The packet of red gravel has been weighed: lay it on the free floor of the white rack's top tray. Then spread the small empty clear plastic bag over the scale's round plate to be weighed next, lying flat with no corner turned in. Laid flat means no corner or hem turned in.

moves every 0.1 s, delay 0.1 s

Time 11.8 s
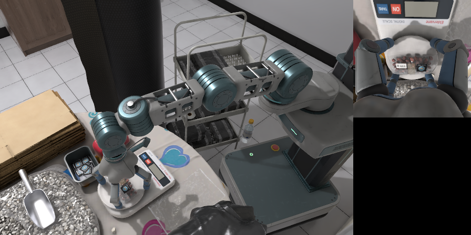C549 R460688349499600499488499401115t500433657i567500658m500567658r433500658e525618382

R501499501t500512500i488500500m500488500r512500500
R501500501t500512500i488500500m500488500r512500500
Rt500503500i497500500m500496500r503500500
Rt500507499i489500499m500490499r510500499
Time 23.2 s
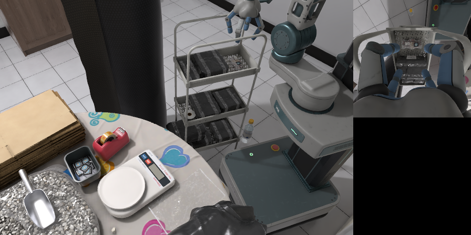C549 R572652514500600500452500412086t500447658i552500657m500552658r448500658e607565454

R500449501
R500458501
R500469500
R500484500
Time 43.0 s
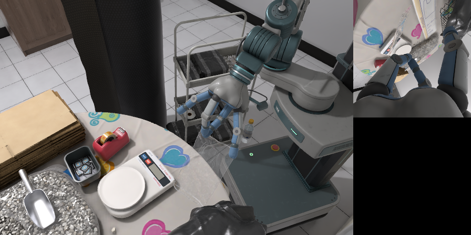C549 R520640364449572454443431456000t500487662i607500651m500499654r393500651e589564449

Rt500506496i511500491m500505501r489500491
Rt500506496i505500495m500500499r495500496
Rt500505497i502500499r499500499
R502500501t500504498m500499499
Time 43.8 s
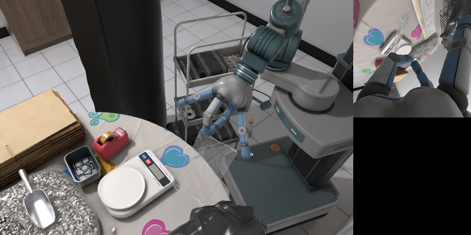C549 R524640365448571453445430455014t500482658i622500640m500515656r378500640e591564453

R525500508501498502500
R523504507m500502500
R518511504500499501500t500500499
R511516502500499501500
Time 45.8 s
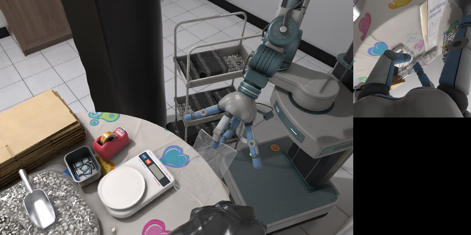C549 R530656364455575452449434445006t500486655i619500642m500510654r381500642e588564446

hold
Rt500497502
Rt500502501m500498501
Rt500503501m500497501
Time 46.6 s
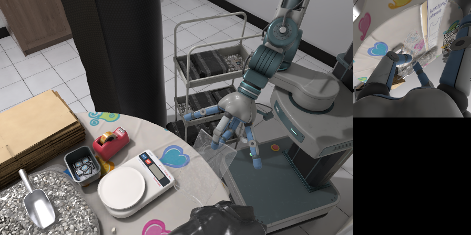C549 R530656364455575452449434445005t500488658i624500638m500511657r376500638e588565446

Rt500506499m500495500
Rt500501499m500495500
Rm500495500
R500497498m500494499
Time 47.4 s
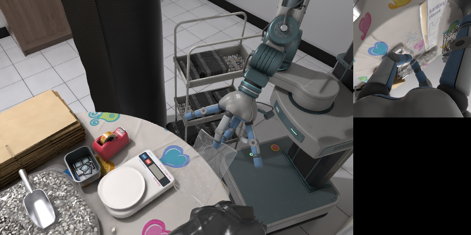C549 R531655364455575452449434444000t500486660i621500641m500505657r379500641e588564447

Ri493500505r507500505
R500500500i493500505r507500505
Ri493500505r507500505
Ri493500505r507500505
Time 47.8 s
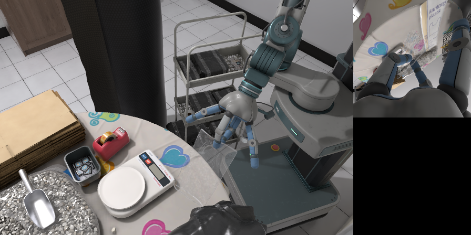C549 R530655364455575452449434444000t500487659i614500646m500505658r387500647e588564446

Ri493500505r507500505
Ri493500504r507500504
R500500499r504500502
R500500498500499500500
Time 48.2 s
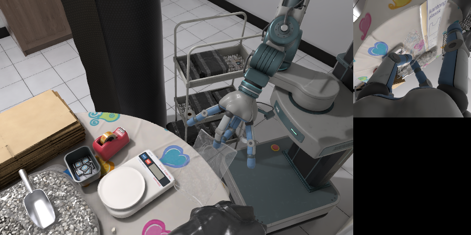C549 R530655364455575452449434444000t500487659i604500652m500505657r396500652e588564446

R501500498500498500500i498500501r502500501
R501501498
R501501497500498500500r502500501
R502501497500498500500
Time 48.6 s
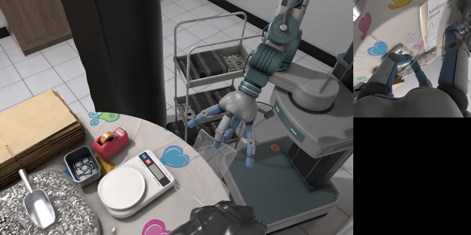C549 R531655364455575452450434444000t500487659i603500653m500505657r397500653e588564446

R502501496m500492496
R503502496499498500500
hold
hold
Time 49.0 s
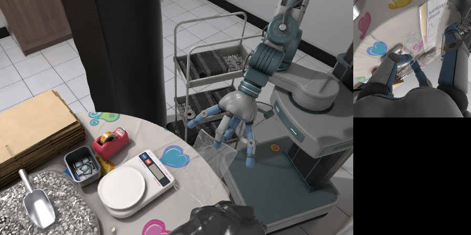C549 R531655363456575450452434443000t500488659i603500653m500506658r398500653e588564447

hold
hold
R500500498500501500500
R499499500500503500500
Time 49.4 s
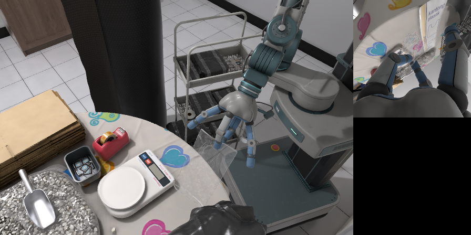C549 R531655363456575451451434443000t500488659i603500653m500505657r398500653e588564446

R499499500500503500500
hold
hold
hold
R500500499
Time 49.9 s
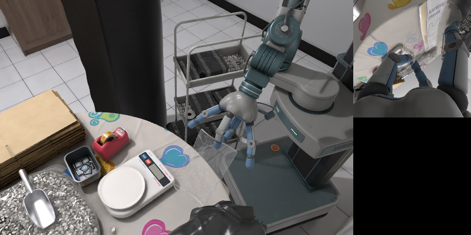C549 R531655363455575452450434444000t500488659i603500653m500505657r398500653e588564446

hold
hold
hold
R499500500
hold
hold
hold
R500500500
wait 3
R500500500
hold
hold
R500499499
R501497499
R502495498
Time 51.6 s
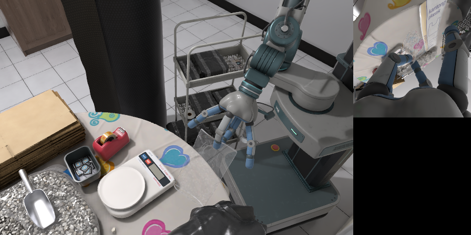C549 R531655363455575452450434444000t500488659i603500653m500506658r398500653e588564446

R502493498
R500500500500500500500
hold
Rt500511495
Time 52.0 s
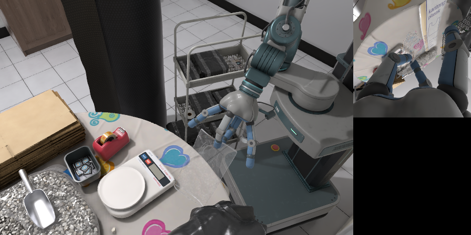C549 R531655363455575452449434444000t500488659i603500653m500505658r398500653e588564446

hold
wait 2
R499500500499500500500
Rt500508496i501500500m500493496r499500499
R499500500i503500498m500494497r496500498
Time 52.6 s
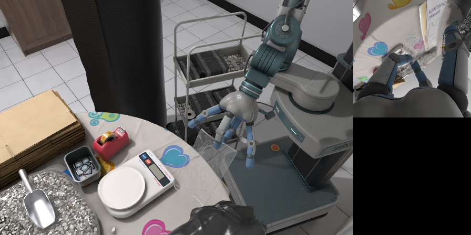C549 R531655363455575452449434445000t500488659i603500653m500506658r398500653e588564446

Rt500507496i505500497m500495497r494500497
Rt500507497i506500496r493500496
Ri507500496m500496498r494500496
Rt500506497i506500496r494500496
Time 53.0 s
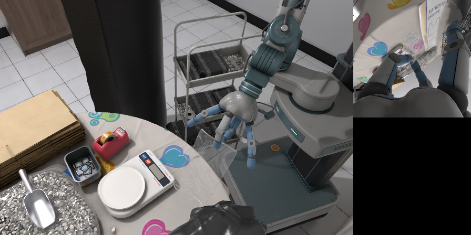C549 R531655363455575452449434445000t500488659i609500649m500506658r391500649e588564446

Ri505500496r495500496
Ri504500497r496500497
Ri504500498r496500498
Ri503500498m500496498r497500498
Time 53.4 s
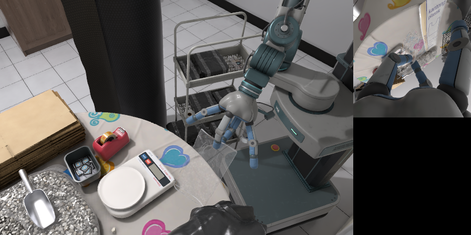C549 R531655363455575452449434445000t500488659i615500645m500506658r385500645e588564446

hold
Ri502500498r498500498
Ri503500497r497500497
hold
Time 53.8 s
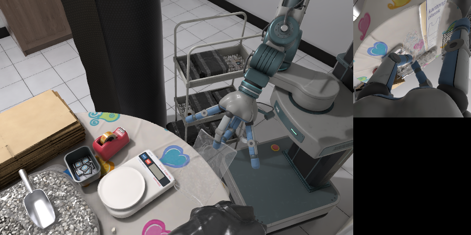C549 R530655363455575452449434445000t500488659i618500643m500506658r382500643e588564446

hold
Rr501500501
Ri501500499
hold
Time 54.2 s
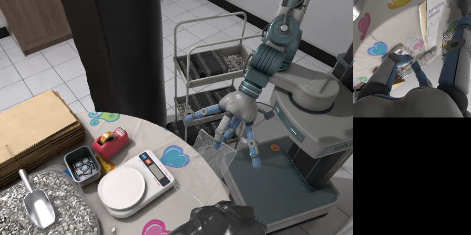C549 R530655363455575452449434445000t500488659i620500642m500506658r382500643e588564446

hold
Ri499500500
Ri499500501
Ri498500502
hold
Ri499500500
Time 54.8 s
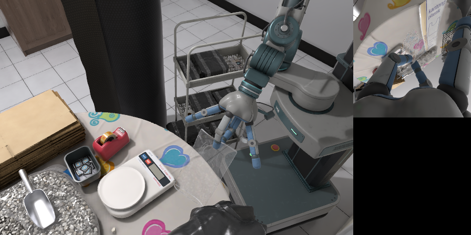C549 R530655363455575452449434445000t500488659i618500643m500506658r382500643e588564446

R500499499i502500498
R501497499
R501495498
R501493498
R500501500
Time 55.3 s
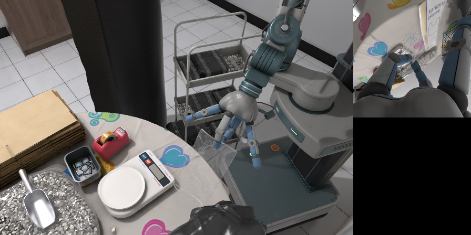C549 R531654363455575452449434444000t500486660i620500641m500505657r382500643e588564447

Rm500498499
hold
Rt500507497
hold
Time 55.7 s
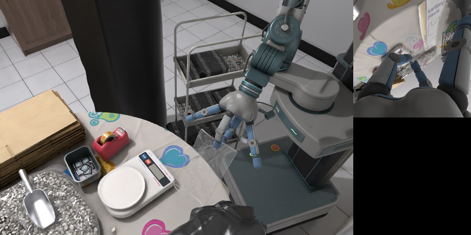C549 R531655363455575451450434445000t500487659i620500641m500505657r382500643e588564447

hold
R500503500t500505497m500499499r499500499
R499504500501500499500t500500498i502500498m500505500r497500497
R499504501t500494498i503500497m500512500r495500495
Rt500491500i503500497m500513500r495500495
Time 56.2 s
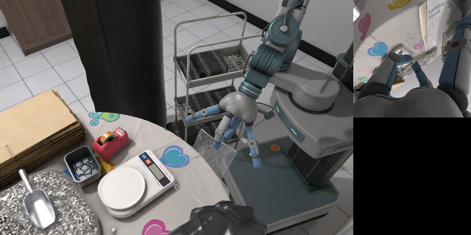C549 R530656363455576452449435444005t500487657i622500640m500510657r380500641e588564446

Rt500493500
R500500500r498500499
hold
hold
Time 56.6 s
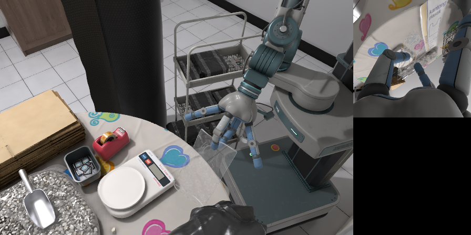C549 R530656364455576452449435444022t500480657i624500639m500520658r376500638e588564446

hold
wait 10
R499498498
R498496497
hold
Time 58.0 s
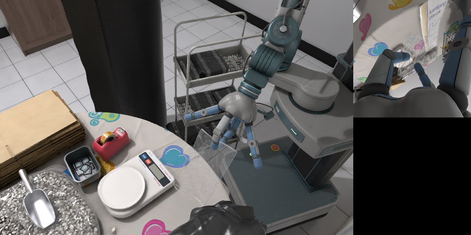C549 R530655363455576452449435444022t500480657i624500639m500520658r376500638e587564446

R499499499
hold
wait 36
R499499499
R498498498
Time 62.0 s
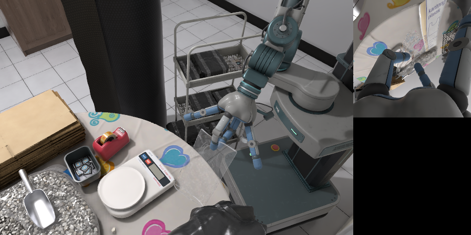C549 R530655363455576452449435444022t500480657i624500639m500520658r376500638e587564445

R498498498
R498498498
R497497497
R497497497
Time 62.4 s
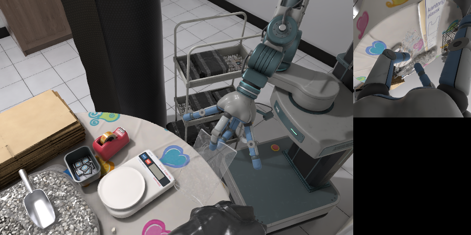C549 R529654362455576452449435444023t500479658i624500639m500520658r376500638e587564445

R497497496
R500501500
Rt500504499
Rt500504499
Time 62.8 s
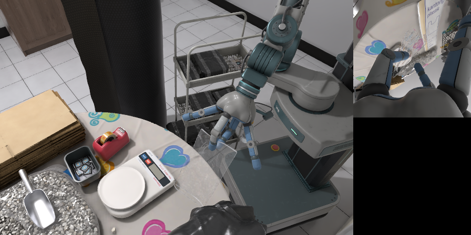C549 R529654362455576452449435444023t500478658i624500639m500521658r376500638e587564445

Rt500503499
hold
hold
R500499499500501501500
Rt500503499
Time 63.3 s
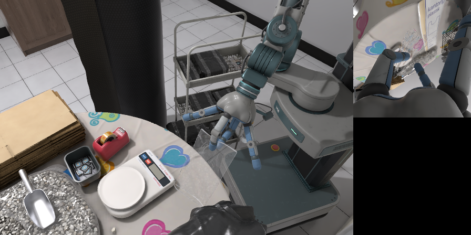C549 R529654362455576453449434444023t500479658i624500639m500521658r376500638e587564445

hold
Rt500504498
hold
hold
R499499499
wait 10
Rt500504499
hold
hold
R499499498
Rt500504498
hold
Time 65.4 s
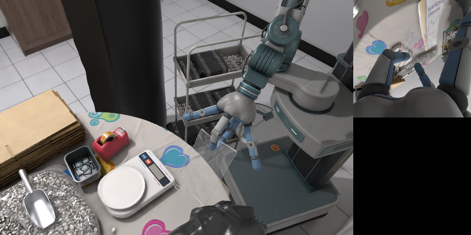C549 R529654362455576453449435444022t500479657i624500639m500521658r376500638e587564445

hold
hold
R499498499
hold
Rt500505498
hold
hold
R499498498
hold
hold
hold
hold
R498498498
hold
hold
hold
Rt500506498
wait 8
R498498498
hold
Rt500507497
hold
hold
R503499502t500506497m500501500
R507498507
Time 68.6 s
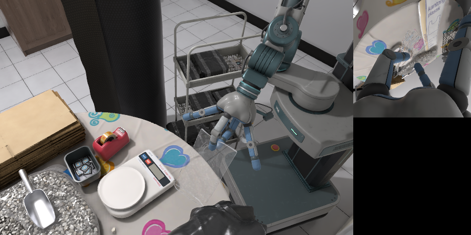C549 R529654362455576453449435444022t500480657i624500639m500521658r376500638e587564445

R511490511t500504498
R513479514
R517473516t500499500
R520471519t500496502
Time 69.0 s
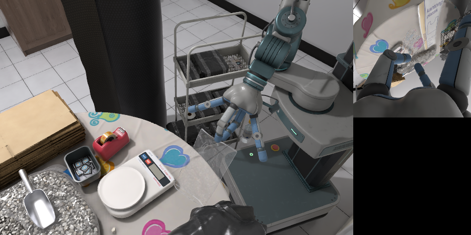C549 R536645368454575452449434445020t500483656i624500639m500521658r376500638e592564456

R523470522t500495502
R524471524
R523473523
R521475521
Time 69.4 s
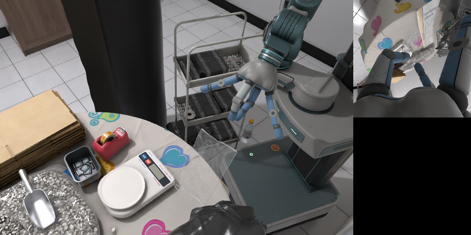C549 R545633378454575452449434445024t500479657i624500639m500521658r376500638e597567473

R516480516
R512487511
R506493505
hold
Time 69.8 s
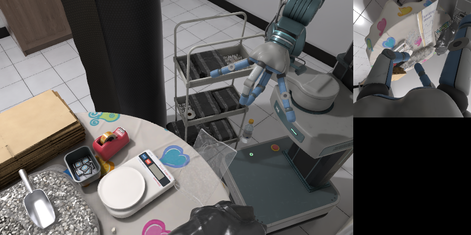C549 R549628382454575452449434445024t500479657i624500638m500521658r376500638e598569480

R500500500
hold
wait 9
R496505496
R492510492
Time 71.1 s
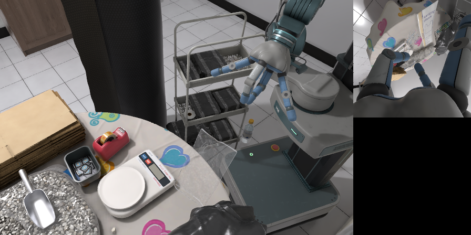C549 R549629382454575453449434445024t500479657i624500638m500521658r376500638e598569479

R486517486
R483521483
R480524480
R479525479
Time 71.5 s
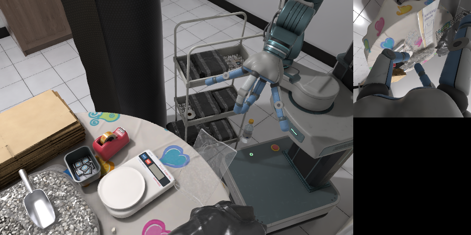C549 R542637375455576453449435444024t500479657i624500638m500521658r376500638e596567469

R478527479
R479527480
R482526483
R485524486
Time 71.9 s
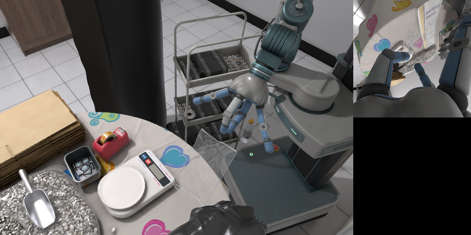C549 R534647367455576453449435444024t500479657i624500638m500521658r376500638e590564454

R489520490
R492515492
R496508496
hold
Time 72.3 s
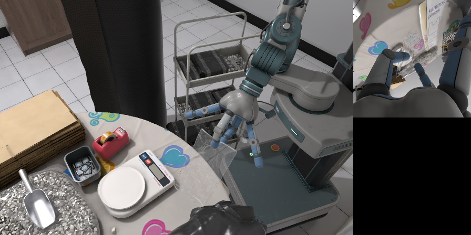C549 R530655363454576453449434445024t500479657i624500638m500521658r376500638e587564446

hold
hold
hold
R503493503t500497500m500503500e508500507
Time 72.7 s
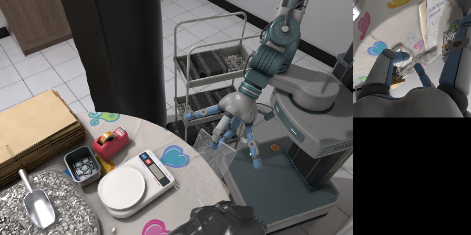C549 R530655363454575453449434445024t500479657i624500638m500521658r376500638e587564446

R506485507
R510476514
R509473519
R500479528500504500500
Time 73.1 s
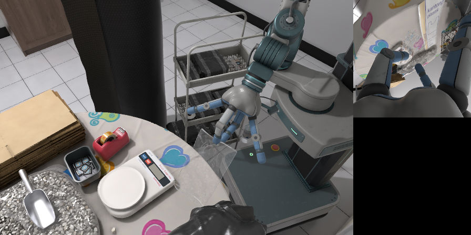C549 R533648367454575453449434445029t500476657i624500638m500524658r376500638e593564455

R489488536499509501500
R478499539499512501500
R473505540499512501500
R472508540499512501500
